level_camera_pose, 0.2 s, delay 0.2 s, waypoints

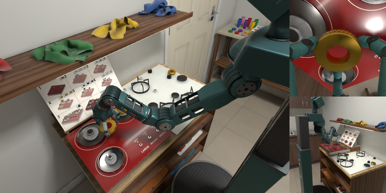R -226 688 546, 0 100 0, 93 0 -36, 78, tips 0 -47 153, 42 24 153, -41 23 152. Base. Camera 834, -4 67 74, 100 6 0
R443672386500600500593500464078t500500500i500500500m500500500 B500500500

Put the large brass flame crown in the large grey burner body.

R443676387500600500593500464064t500512498i486489497m514492497
